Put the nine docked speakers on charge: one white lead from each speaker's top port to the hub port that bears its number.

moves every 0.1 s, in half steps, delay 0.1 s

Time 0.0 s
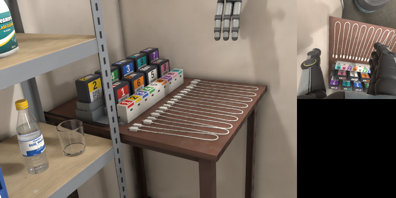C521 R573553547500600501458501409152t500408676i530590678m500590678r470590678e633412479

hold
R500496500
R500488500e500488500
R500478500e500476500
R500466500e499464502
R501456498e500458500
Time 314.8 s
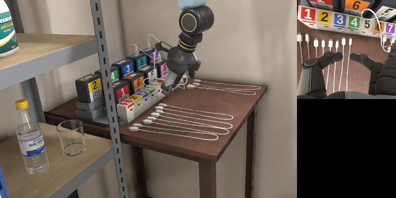C521 R511600516467589531548488587019t500477658i530625657m500520660r470625656e526425499

R499522502e493524501
Re498506499
hold
hold
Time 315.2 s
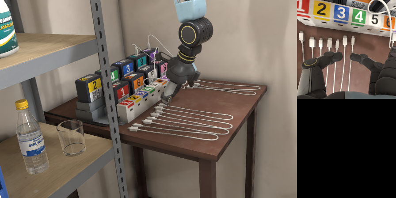C521 R510604516467589531548487587019t500477658i530625657m500520660r470625656e525428499

hold
R492520503
R486540506
R483550507500498500500
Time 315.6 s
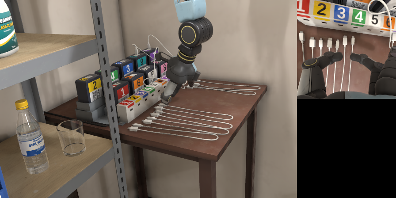C521 R509606517467589531548488587019t500477658i530625657m500520660r470625656e525431500

R488542505
R494530504
R496520503
R492510503
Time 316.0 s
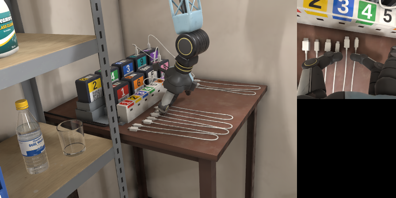C521 R507614518467589531547488587019t500477658i530625657m500520660r470625656e524437501

R488506505
R484504510t500499501
R483504512
R484506510t500498502
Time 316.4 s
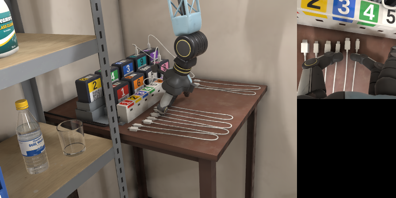C521 R505615519466589530547488587018t500479656i530625657m500520660r470625656e524438501

R487506509
R490506506t500497503
hold
Rt500496504
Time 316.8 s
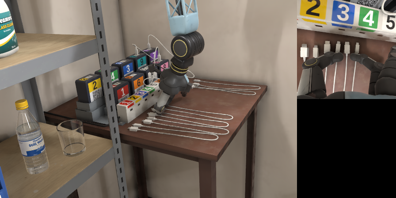C521 R503615520466589530547488587017t500479656i530625657m500520660r470625656e524438501

hold
hold
R494506504t500495505
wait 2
Rt500494505
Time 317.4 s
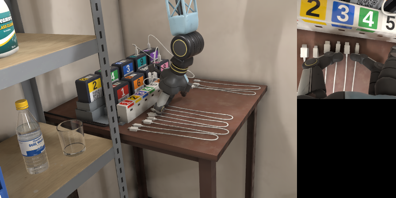C521 R503615520466589530547488587018t500479657i530625657m500520660r470625656e524438501

hold
Rt500494505
hold
Rt500501502m500497500
Rt500503501m500496500
Rt500503501m500496501
Rt500503501m500496500
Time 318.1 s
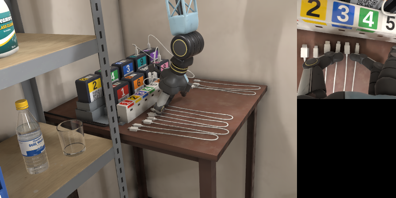C521 R503615520466589530547488587013t500481657i530625657m500517660r470625656e524438501

Rm500495500
Rt500502502m500495500
Rt500499500i500499501m500495497r500499501
Rt500505498i500495504m500487493r500493506
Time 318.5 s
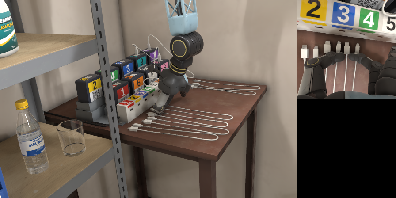C521 R503615520466589530547488587009t500484657i530625657m500515661r470625656e524438501

Rt500510495i500493506m500480488
Rt500511495i500493506m500479487r500493506
Ri500492506r500492506
Ri500492506r500492506
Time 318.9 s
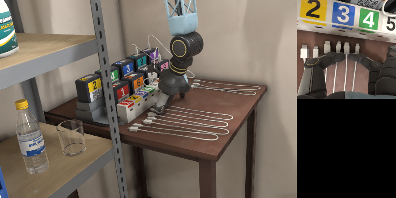C521 R503615520466589530547488587008t500483656i530619662m500515661r470619662e524438501

Ri500492506r500492506
Ri500492505r500492505
Ri500492505r500492505
Ri500493504r500492505
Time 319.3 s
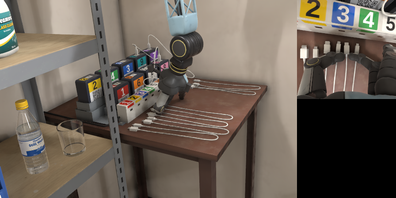C521 R503615520467589531547488587008t500484657i530608670m500515661r470612667e523438500

Ri500492504m500478486r500492505
hold
Ri500494503r500492505
Rt500511494i500509495r500507495
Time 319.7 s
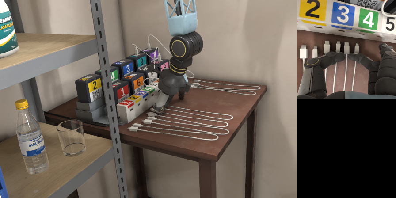C521 R503615520467589531547487587008t500484657i530600674m500515661r470611668e523438500

Ri500512493r500511492
Rr500511492
Rt500509496i500511492r500510491
Ri500511492
